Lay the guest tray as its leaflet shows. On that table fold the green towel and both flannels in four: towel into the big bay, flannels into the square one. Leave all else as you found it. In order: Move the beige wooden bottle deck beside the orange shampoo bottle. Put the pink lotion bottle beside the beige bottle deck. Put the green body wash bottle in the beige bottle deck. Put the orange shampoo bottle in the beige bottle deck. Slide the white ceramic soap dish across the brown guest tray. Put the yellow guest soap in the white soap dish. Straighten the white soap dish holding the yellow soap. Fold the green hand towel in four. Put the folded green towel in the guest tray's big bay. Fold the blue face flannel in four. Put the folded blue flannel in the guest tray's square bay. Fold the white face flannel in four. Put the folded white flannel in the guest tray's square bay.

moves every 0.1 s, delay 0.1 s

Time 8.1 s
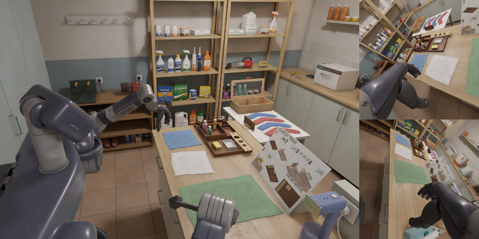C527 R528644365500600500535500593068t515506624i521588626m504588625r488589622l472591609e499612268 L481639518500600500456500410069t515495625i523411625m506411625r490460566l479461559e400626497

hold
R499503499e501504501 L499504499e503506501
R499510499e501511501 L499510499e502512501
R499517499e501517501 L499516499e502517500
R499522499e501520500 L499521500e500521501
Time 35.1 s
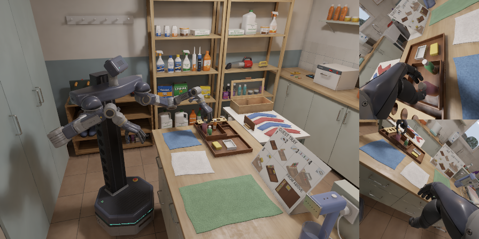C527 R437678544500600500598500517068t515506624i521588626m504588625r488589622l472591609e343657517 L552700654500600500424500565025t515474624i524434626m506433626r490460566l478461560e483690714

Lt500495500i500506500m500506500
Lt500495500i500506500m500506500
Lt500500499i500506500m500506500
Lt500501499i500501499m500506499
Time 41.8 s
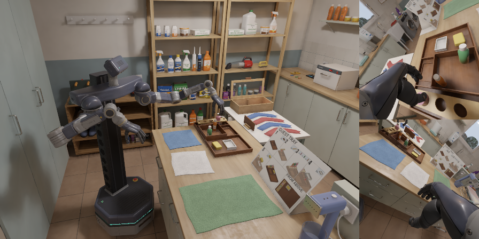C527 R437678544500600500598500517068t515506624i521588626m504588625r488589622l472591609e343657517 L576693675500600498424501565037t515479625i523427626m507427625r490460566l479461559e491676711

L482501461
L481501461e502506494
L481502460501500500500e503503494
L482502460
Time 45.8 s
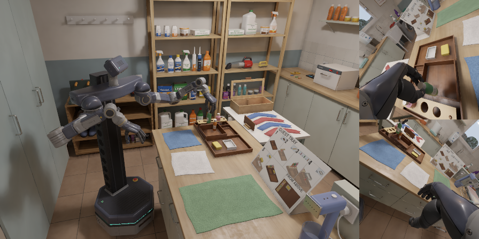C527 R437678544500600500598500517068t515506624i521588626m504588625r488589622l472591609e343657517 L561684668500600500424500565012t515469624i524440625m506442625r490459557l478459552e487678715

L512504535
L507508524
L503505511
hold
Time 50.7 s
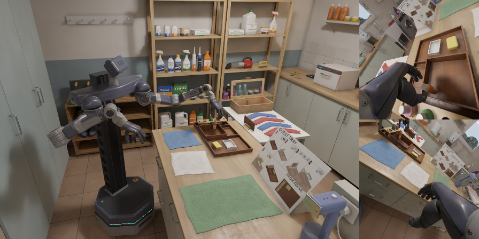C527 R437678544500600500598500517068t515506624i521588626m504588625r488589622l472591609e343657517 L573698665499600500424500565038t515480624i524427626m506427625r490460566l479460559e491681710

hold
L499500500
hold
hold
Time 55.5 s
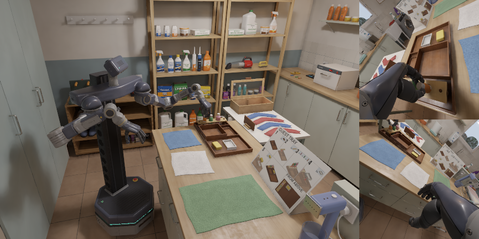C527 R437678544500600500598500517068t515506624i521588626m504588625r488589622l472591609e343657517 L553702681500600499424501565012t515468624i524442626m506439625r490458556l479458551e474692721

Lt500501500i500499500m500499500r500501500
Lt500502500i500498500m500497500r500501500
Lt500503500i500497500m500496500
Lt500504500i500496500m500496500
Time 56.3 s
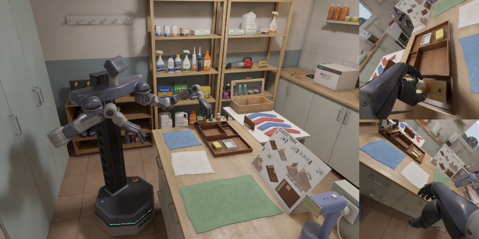C527 R437678544500600500598500517068t515506624i521588626m504588625r488589622l472591609e343657517 L553703681500600499424501565036t515479625i524428626m506428625r491460560l478460554e473694721

Lr500500504l500500502
hold
Lr500500502l500500502
hold
Ll500500502
Ll501501502
L499498500
L499489500
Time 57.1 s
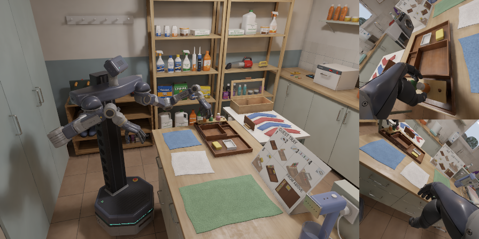C527 R437678544500600500598500517068t515506624i521588626m504588625r488589622l472591609e343657517 L553703681500600499424501565037t515480624i524427626m506427625r491460566l478461559e473694721

L498478500
L498473500e507483504
L499475500
L499485501
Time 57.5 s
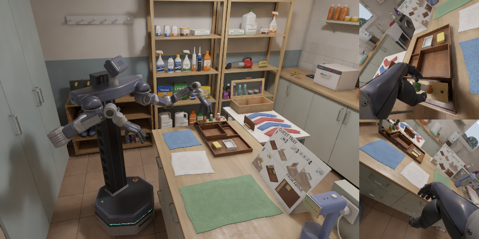C527 R437678544500600500598500517068t515506624i521588626m504588625r488589622l472591609e343657517 L553696681500600499424501565037t515480624i524427626m506427625r491460566l479461560e476689722

hold
hold
hold
Lt500507501i500491499m500496500r499500501
Lt499525500i499472496m500481499r499500512l500501505
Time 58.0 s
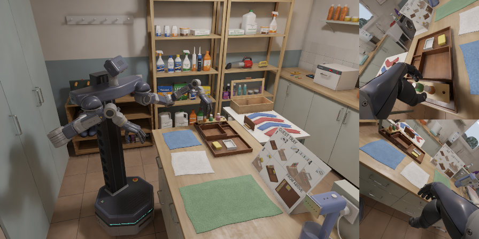C527 R437678544500600500598500517068t515506624i521588626m504588625r488589622l472591609e343657517 L553692681500600499424501565038t515480624i524426626m506427625r491460566l479461560e477687722

Lt499542493i498456489m499466495r497477541l499493529
Lt499545485i497459486m498454487r497433545l494460545
Lt499533483i498470485m498461484r497413524l489422525
Lt501518487r500438501l492425498
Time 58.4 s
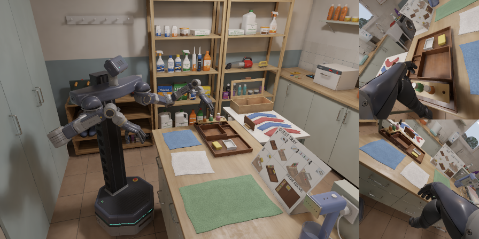C527 R437678544500600500598500517068t515506624i521588626m504588625r488589622l472591609e343657517 L553692681500600499424501565096t514525617i522381614m505386618r487420615l477441601e477687722

Lt502507493r501474492
Lr501489494l501485488
L500499497500501499500t501498501i500501500m499500500r500495499l500495495
L509499480501506496500t500496503i499503502l500498498
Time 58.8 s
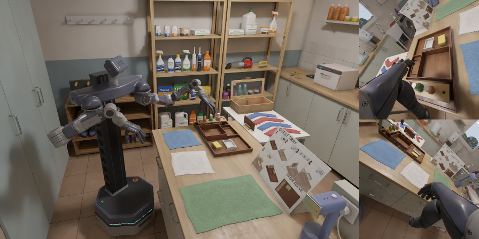C527 R437678544500600500598500517068t515506624i521588626m504588625r488589622l472591609e343657517 L553692681500600499424501565096t515536607i522371608m504370608r488373607l470378588e477687722

L518499462503512494500t500497502i500504503m500503503r500502502l501502502
L521501454504514492500t500496504i500504504m500504504r500504503l501501501
L521504454504514492500t500496504i500504504m500505504r500506504l501503503e521494479
L521507456504514492500i500504503m500505504r500505504e520493479
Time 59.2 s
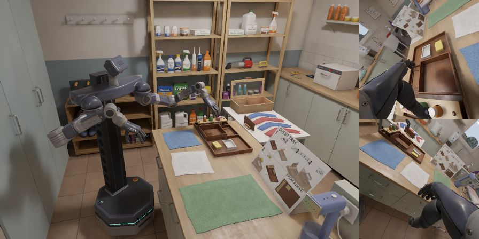C527 R437678544500600500598500517068t515506624i521588626m504588625r488589622l472591609e343657517 L562693664510600502437504577096t515532611i521375611m504373612r487374609l471381590e484685716

L520510457503513492500t500497502i500505504m500505504r500505504l500503503
L520512456503513492500i500505504m500505504r500504503
L520514456504513492500t500497502i500504504m500505504r500505504l500503503
L521514457503512493500i500505504m500505504
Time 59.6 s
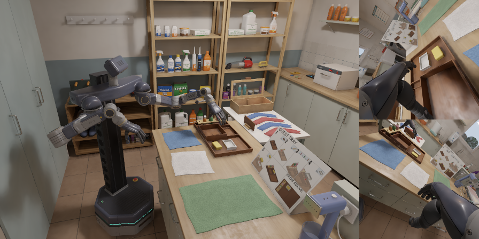C527 R437678544500600500598500517068t515506624i521588626m504588625r488589622l472591609e343657517 L572698645521598505455505589096t515528614i521381616m504380617r488381614l472385594e492684705

L521513457502511494500t500497502i500505503m500505503r500504503l500503503
L520512457502509494500t500497502m500504502e515492467
L520513457502508494500t500496502i500504502m500504502r500503502l500503502e514490465
L521513458502509494500t500496503
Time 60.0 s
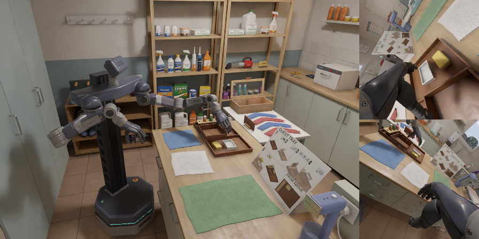C527 R437678544500600500598500517068t515506624i521588626m504588625r488589622l472591609e343657517 L582704625530595505470505595096t515524617i521386619m504385620r488385617l472389598e500681691

L520514460502509495500t500496502r500502501
L515521469501506496500t500498501m500499500
L509526480501503497500t500495501i500504501m500502501
L504517492t500497501i500501500m500499500
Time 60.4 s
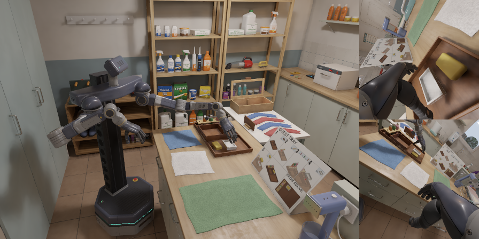C527 R437678544500600500598500517068t515506624i521588626m504588625r488589622l472591609e343657517 L590713609537593504481503598096t515520619i521388621m504387621r488387618l473393600e504678673

L500505499t500494502i500503501m500501500
Lt500491503i500503501m500502500
Lt500490503i500505502
hold
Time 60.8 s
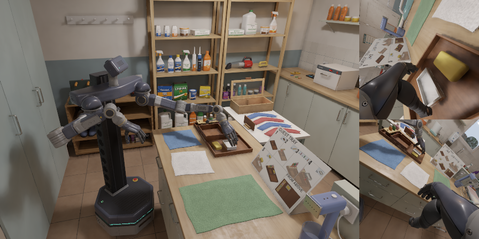C527 R437678544500600500598500517068t515506624i521588626m504588625r488589622l472591609e343657517 L591716608538593504482503598096t515511622i521392622m504389622r488387618l473393600e503679670

Lt500509498i500495499m500499501
L499500501t500511497i500494498m500498500
L499507501
L500514501
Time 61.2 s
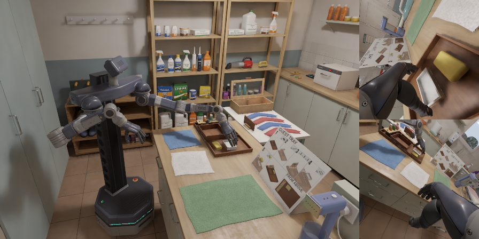C527 R437678544500600500598500517068t515506624i521588626m504588625r488589622l472591609e343657517 L591716608538593504481503598096t515516621i521389621m504388622r488387618l473393600e503679670

L500514501
L499510501
L498506500499501500500
hold
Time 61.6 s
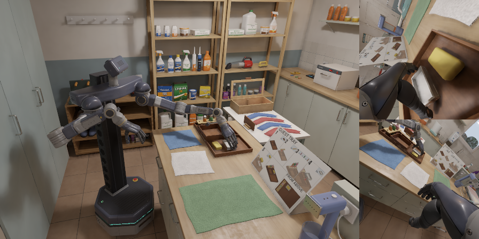C527 R437678544500600500598500517068t515506624i521588626m504588625r488589622l472591609e343657517 L591722609537593504482503598096t515518620i521389621m504388622r488387618l473393600e503681669

L499499501500500500500
L499498501t500496502i500504502m500504502r500504502l500505503
Lt500488505i500511505m500512504r500512503l500510506
Li500511504r500512503
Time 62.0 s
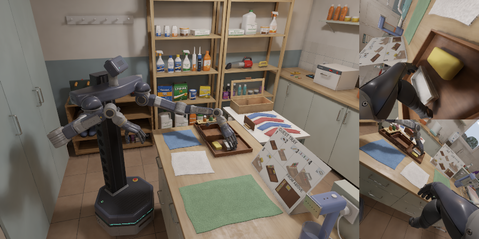C527 R437678544500600500598500517068t515506624i521588626m504588625r488589622l472591609e343657517 L591722609537593503482504598096t515516621i521390622m504390623r488389619l473397603e503681669

Lt500490503i500510503m500510502r500509501
Lt500501499i500498499m500501500r500503500l500498499
Lt500494502i500499500m500501500
Lt500487503i500503501m500502500
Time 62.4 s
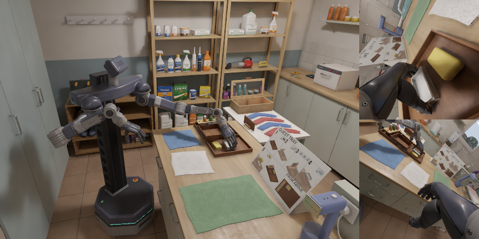C527 R437678544500600500598500517068t515506624i521588626m504588625r488589622l472591609e343657517 L591722608537593503482504598096t515512623i521395624m504398625r488400621l473402606e503681669

Lt500482504i500508503m500504501
hold
Lt501481504i500510503m500508500r500502500l500502501
Li499512504m500509500
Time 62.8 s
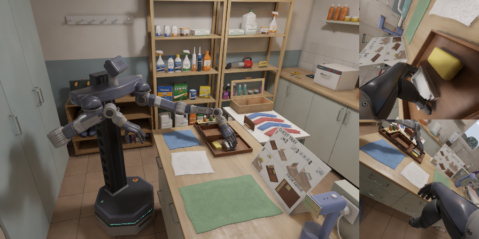C527 R437678544500600500598500517068t515506624i521588626m504588625r488589622l472591609e343657517 L591722609537593504482503598096t514511622i521393624m504396626r488400621l473400605e503681669

hold
hold
hold
L499501501
hold
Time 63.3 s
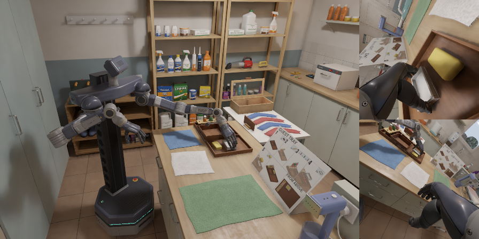C527 R437678544500600500598500517068t515506624i521588626m504588625r488589622l472591609e343657517 L591722608537593503482504598096t515510624i520395624m504398625r488402621l473402606e503681669

hold
L499486501
L499471502
L500462509
L501463519501499499500t500482504i501509503e504482512
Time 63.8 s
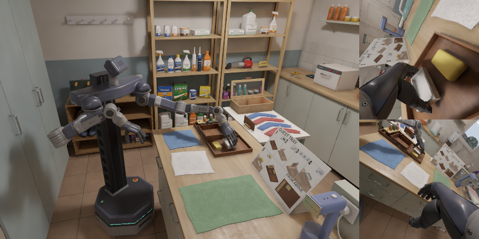C527 R437678544500600500598500517068t515506624i521588626m504588625r488589622l472591609e343657517 L591717609537593503482504598096t515510624i520396625m504398625r488402621l473402606e503679670

L503476533
L504491543501499499500
L505499548501498499500
L506500549501498499500
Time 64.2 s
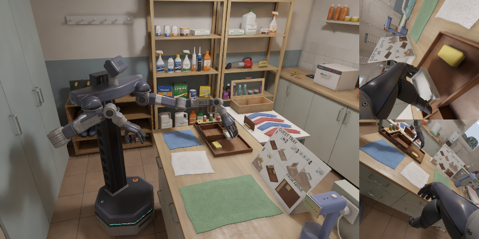C527 R437678544500600500598500517068t515506624i521588626m504588625r488589622l472591609e343657517 L593706622538592505481503598096t515511623i521395625m504398625r488402621l473402606e504675678

L505500548501499499500
L505499547502499498500
L505499548502498498500e496496519
L504501546
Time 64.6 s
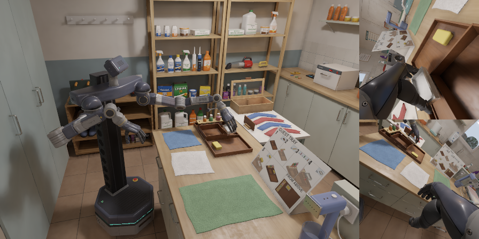C527 R437678544500600500598500517068t515506624i521588626m504588625r488589622l472591609e343657517 L596707644540591508479501598096t515510624i521395624m504397625r488402621l473402606e502677688

L503512532501499500500
L501521515
L499516505
hold
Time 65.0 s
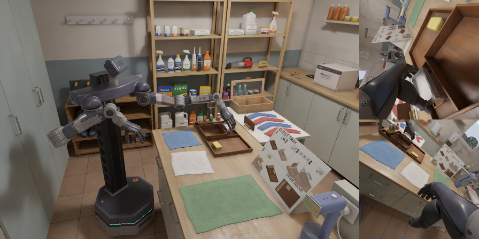C527 R437678544500600500598500517068t515506624i521588626m504588625r488589622l472591609e343657517 L598712658540591510477500597096t515510624i521395624m504397625r488402621l473402606e500677692

L498498500500500499500
hold
hold
hold
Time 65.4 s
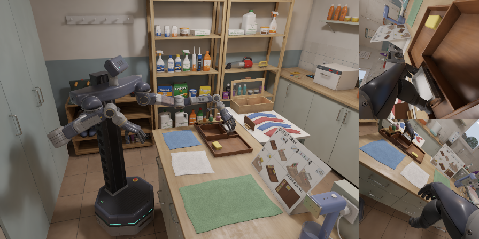C527 R437678544500600500598500517068t515506624i521588626m504588625r488589622l472591609e343657517 L598714658541591510477500597096t515510624i521395624m504397625r488402621l473402606e500678693

L499506498502499500500
L498513497504498501500i500508503
L497513497
L497509497
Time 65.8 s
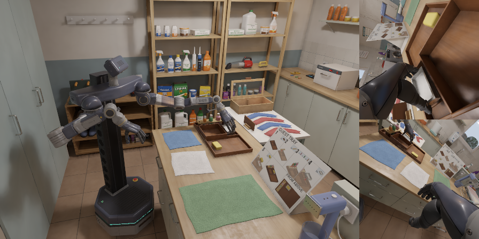C527 R437678544500600500598500517068t515506624i521588626m504588625r488589622l472591609e343657517 L598717658540591513476497597096t515510624i521395624m504397625r488402621l473402606e500679692

L495505496499500500500
L495501495498500501500
L497501498497500503500
L499502500496500504500
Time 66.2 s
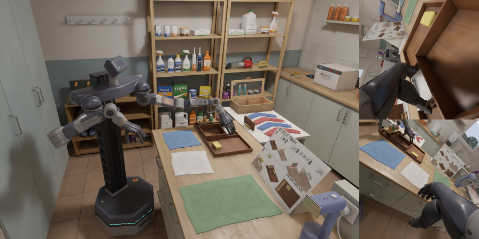C527 R437678544500600500598500517068t515506624i521588626m504588625r488589622l472591609e343657517 L597720656539591512475498597096t515511623i521395624m504398625r488402621l473402606e499682692

L499503500496500505500
L499503500496500504500t501486503i500506502m500505500
Lt501495501i500502500m500502500
L498501499499500501500t501501500i500499500m500499500r500499500l500499500
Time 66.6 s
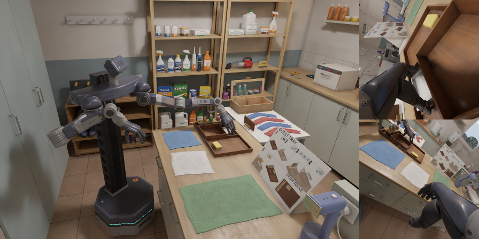C527 R437678544500600500598500517068t515506624i521588626m504588625r488589622l472591609e343657517 L597721656533594507475502597096t514511623i521395624m504398625r488402621l473402606e501679689

Lt501502499i501497499m500497500r500497500l500498499
Lt501502499i501496498m500496500r500496500l500497498
Lt501503499i501494497m500495499r500495500l500495498
L499499501t501507497i500494497m500493497r500487497l499488492
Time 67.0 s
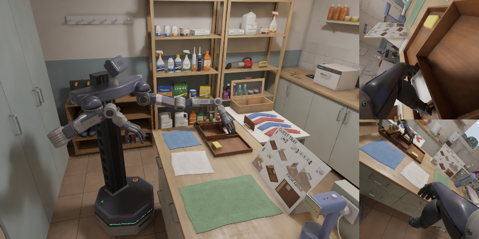C527 R437678544500600500598500517068t515506624i521588626m504588625r488589622l472591609e343657517 L597722656532594505475503597096t514513622i521393624m504395625r488400621l473402606e501678688

Lt502506496r500489497
Lt501502498i500495497l499493495
Li500496498
Lt502499501
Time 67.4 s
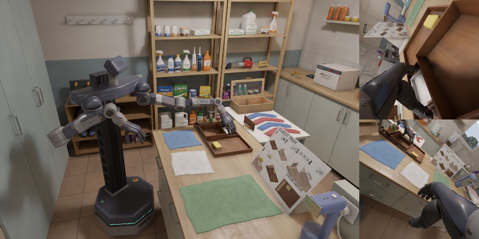C527 R437678544500600500598500517068t515506624i521588626m504588625r488589622l472591609e343657517 L597722656532594506475503597096t515519619i521392623m504388622r488388619l472391598e501678688

Lt501499501
Lt501500500
Lt498500500
hold
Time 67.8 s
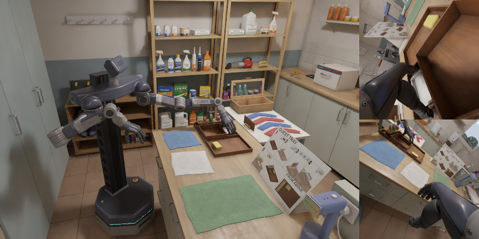C527 R437678544500600500598500517068t515506624i521588626m504588625r488589622l472591609e343657517 L597722656532594506475503597096t517518620i521392623m504388622r488387618l472391598e501678688

Lt499500500
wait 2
L498484500t500498501m500502501r500502501l500502502
L498469499t500496502i500502501m500504502r500504502l500505504
L496468495499495500500t500495503m500505503r500505503
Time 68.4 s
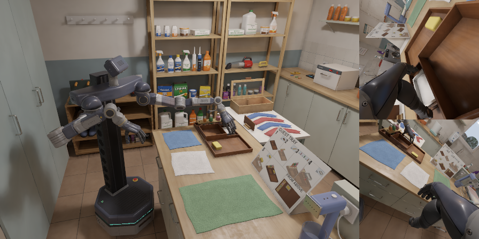C527 R437678544500600500598500517068t515506624i521588626m504588625r488589622l472591609e343657517 L597717656532594506475503597096t515517620i521392623m504389623r488388619l472391599e501678688

L492475489498490501500t500498501i500503501m500499500r500506502l500504503e497501512
L490486484498486502500t500493502i500506502m500501500
L489494480497484502500t500497501i501500500r500504501l500502501
L489497479496482502500t500495501i500501500m500504501
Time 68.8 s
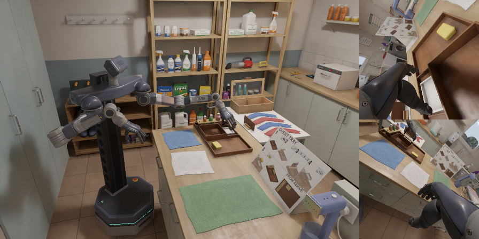C527 R437678544500600500598500517068t515506624i521588626m504588625r488589622l472591609e343657517 L594709651529595509459504591096t515511623i521397625m504391624r488395621l471396603e500678693

L488497479496482502500t500501500i500502500r500503500l500502501
L488497480496482502500t500498501m500504501
L489497480496482503500t500497501i500500499m500505501r500503500l500501500
L489497480496482503500t500493502i500495499m500502501
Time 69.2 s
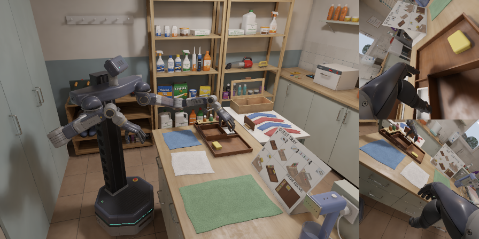C527 R437678544500600500598500517068t515506624i521588626m504588625r488589622l472591609e343657517 L589708642524597510436508576095t515510624i521403627m504396625r488398621l472401605e498682695

L488498480496482502500t500489502i500497499m500501500r500503500e502501495
L488498480496482502500t500498500m500504500l499498499e504498493
L489497480497482502500t500499499r500504500l499499500
L489498480497482502500m500505500
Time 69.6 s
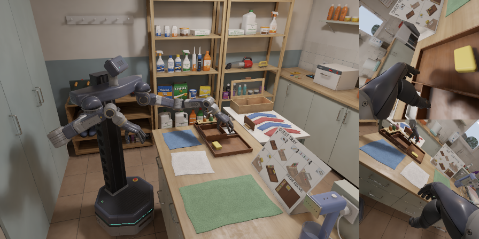C527 R437678544500600500598500517068t515506624i521588626m504588625r488589622l472591609e343657517 L584707633517598511417509555085t515502625i520404627m504400625r488401622l473404607e498683693

L489499480496482502500t500498499i501500498m500505500r500503500l499500500
L489499481496483503500t500499500i501495499m500501500l501500500
L488499481496483503500t500493501i500498499m500501500r500502500l500501500
L488499480497482502500t500498500i500501499m500503500r500503500l500502501
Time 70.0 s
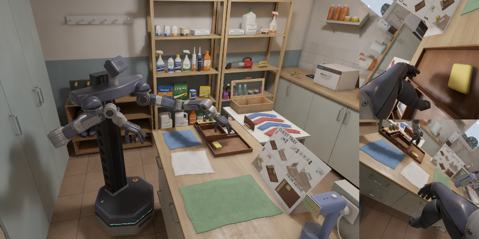C527 R437678544500600500598500517068t515506624i521588626m504588625r488589622l472591609e343657517 L579707624511599509405508531083t515501624i521402626m504404625r488404622l472404606e500683686

L489500480497482502500t500497500i500507499m500505500r500504500l500502501
L489500481497482502500i500502499l500502501
L489501481496482502500t499498500i500503500m500504500r500503500l500503501e504494476
L489501481496482502500t499500500i500501500m500501500l500503501
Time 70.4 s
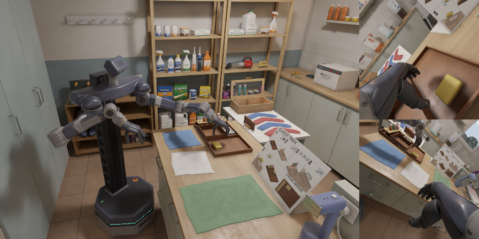C527 R437678544500600500598500517068t515506624i521588626m504588625r488589622l472591609e343657517 L575708615506600506400506503075t516497625i521406625m504408625r488408621l472406608e502682677

L489500482497483502500t500495500i500504500m500501500r500503500l500503501
L489501483497483502500t500497500i500504500m500503500
L490504484497483502500i500505500r499502500
L492513487497487502500t500498500i500502500m500502500l500501500
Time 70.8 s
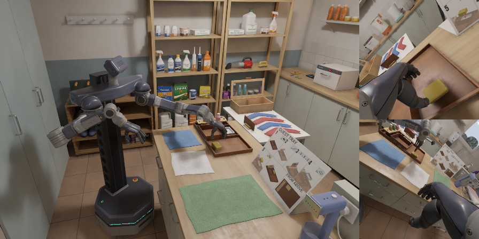C527 R437678544500600500598500517068t515506624i521588626m504588625r488589622l472591609e343657517 L570709607502600502403502476068t515494625i521410625m504411625r488411621l472410609e503680666

L494520491498493501500t500499500i500502500m500501500
L497515496t500495500i500502500m500502500
Lt500501500i501500500m500501500
L499499501500500500500t500501500i501500500
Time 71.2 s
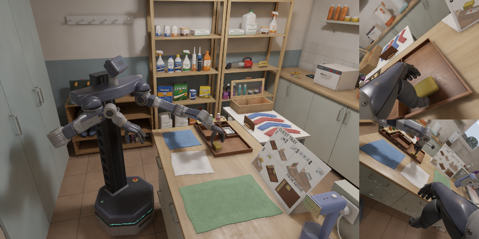C527 R437678544500600500598500517068t515506624i521588626m504588625r488589622l472591609e343657517 L568715603500600500406500467063t515491625i521413625m504413625r487412621l472411609e502682660

Li500499500
hold
Li499500500
L499501501
L499507501501499500500
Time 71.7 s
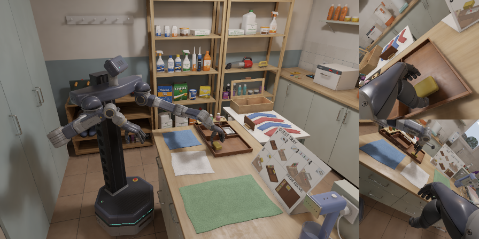C527 R437678544500600500598500517068t515506624i521588626m504588625r488589622l472591609e343657517 L568715603500600500406500467065t515493625i521413625m504413625r487412621l472411609e502682660

L500513500
L500514499
L499511500
hold
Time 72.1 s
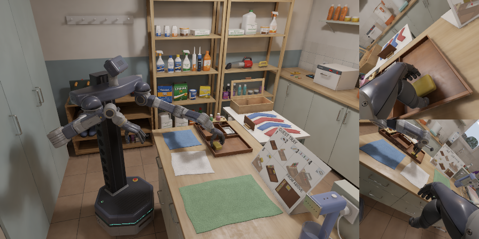C527 R437678544500600500598500517068t515506624i521588626m504588625r488589622l472591609e343657517 L568720602500600501406500466065t515493625i521413625m504413625r487412621l472411609e501684659

hold
L499499501
Lt500493500i500508500m500508500r500509500l500510500
Lt500489500i500512500m500512500r500512500l500514500
Li500511500m500512500r500512500
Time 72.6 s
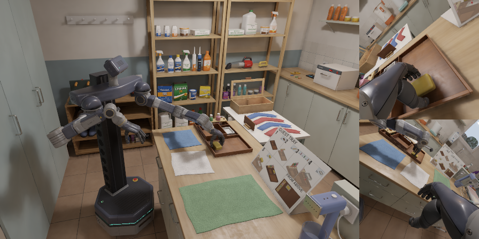C527 R437678544500600500598500517068t515506624i521588626m504588625r488589622l472591609e343657517 L568721602500600501406500466062t515492625i521415626m504415626r487414622l472413609e501684659

Lt500492500i500505500m500506500r500505500
Lt500502500i500501500m500501500r500505500l500502500
Lt500496499i500502499r501500500l500503500
Lt500492498i500504499m500502499r501501500
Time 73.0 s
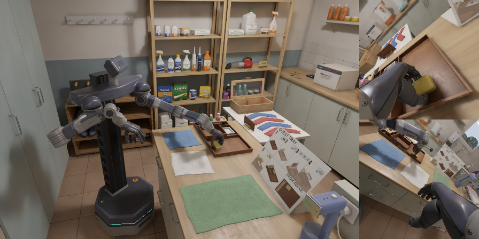C527 R437678544500600500598500517068t515506624i521588626m504588625r488589622l472591609e343657517 L568721602500600501406500466046t515485625i521424626m504424626r487424622l472425609e501684659

Lt500488498i500505499m500503499
Lr500501500
Lt500489499i500507500m500505499l501502500
hold
Li500507499
Lt500488498
